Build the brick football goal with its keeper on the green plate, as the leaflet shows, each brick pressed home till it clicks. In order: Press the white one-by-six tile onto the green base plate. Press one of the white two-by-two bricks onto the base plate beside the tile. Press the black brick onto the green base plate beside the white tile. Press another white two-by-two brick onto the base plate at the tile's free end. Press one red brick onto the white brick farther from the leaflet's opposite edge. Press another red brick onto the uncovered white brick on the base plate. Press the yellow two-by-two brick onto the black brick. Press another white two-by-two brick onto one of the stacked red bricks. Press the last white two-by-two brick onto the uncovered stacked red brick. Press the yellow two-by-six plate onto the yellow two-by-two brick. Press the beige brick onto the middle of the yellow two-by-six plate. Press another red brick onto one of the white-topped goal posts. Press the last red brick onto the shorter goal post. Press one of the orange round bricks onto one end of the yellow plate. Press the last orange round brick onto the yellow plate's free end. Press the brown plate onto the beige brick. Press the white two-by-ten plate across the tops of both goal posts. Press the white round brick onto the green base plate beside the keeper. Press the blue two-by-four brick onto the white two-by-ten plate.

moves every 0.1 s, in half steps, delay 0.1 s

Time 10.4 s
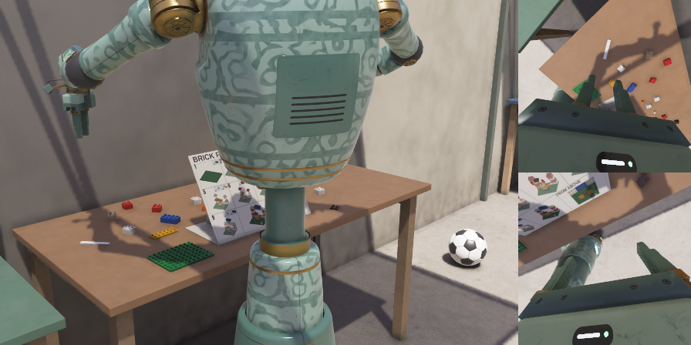C516 R554611684500600500586500551110e610527649 L371589647500600500512500599034e399533581

hold
hold
hold
hold
hold
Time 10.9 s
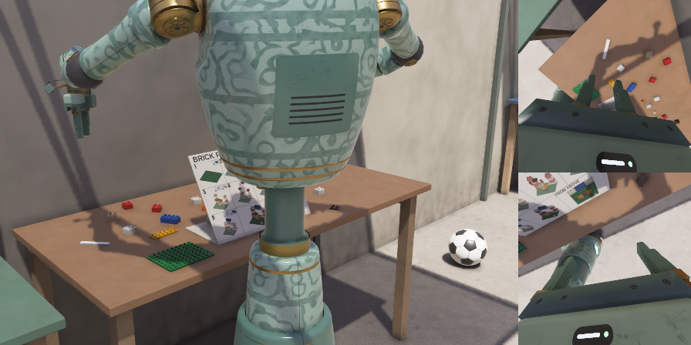C516 R554611684500600500586500551110e610527649 L371589648500600500512500599034e399533581

hold
hold
R501498498 L501502498
Re502502501 L501506498e500506500
Re504506501 L500508500e500512500
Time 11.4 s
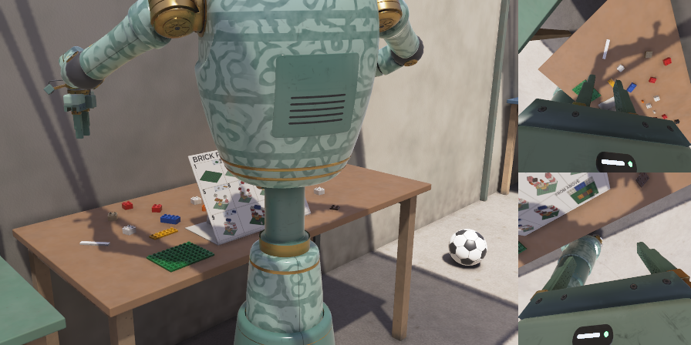C516 R553611684500600500586500551110e610527649 L371589648500600500512500599034e399533581

L500512500e500516500
R500498500e506508502 L500514500e500516500
Re506508502 L501518498e500520500
Re506510502 L501520498e498522499
Re508514503 L500524500e498526499
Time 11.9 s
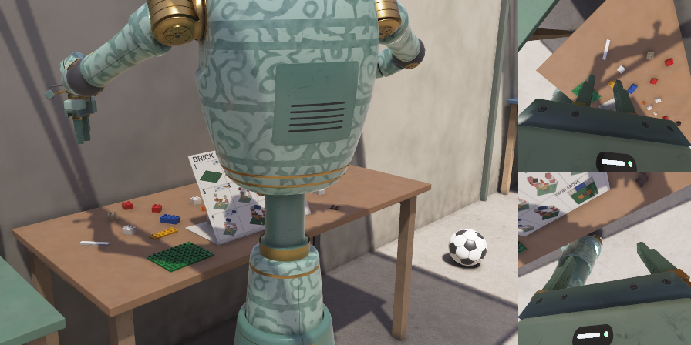C516 R553611684500600500586500551110e611530649 L371594648500600500512500599034e398539581

R500498500e508516503 L500526500e498530499
Re508516503 L500528500e498532499
Re508516503 L501530498e498534499
Re508518503 L501534498e498536499
Re508520503 L501536498e498538499
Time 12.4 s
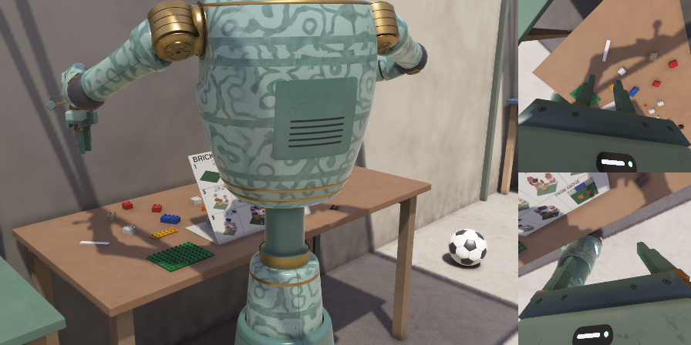C516 R553611684500600500586500551110e613534650 L371603648500600500512500599034e398548581

Re508520503 L500538500e498540499
R502498501e509520503 L500540500e498542499
Re508522503 L500542500e496542499
R500498500e507522504 L501542498e496542499
Re507522504 L501542498e498544499
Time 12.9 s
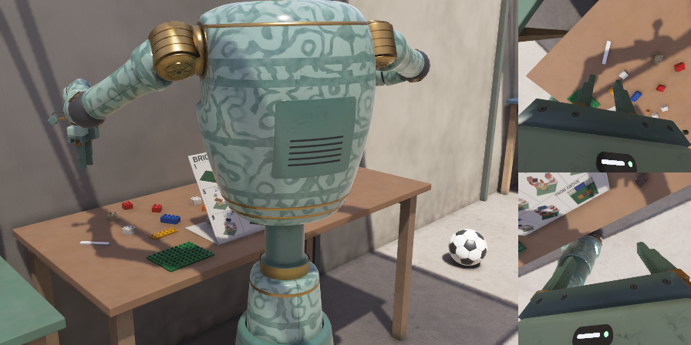C516 R554611684500600500586500551110e616540651 L371615648500600500512500599034e397560580

Re505522504 L500544500e498544499
Re505522504 L500544500e496542501
Re505522504 L500540500e496542499
Re505522504 L501538498e496542499
Re504522506 L501536498e494540498
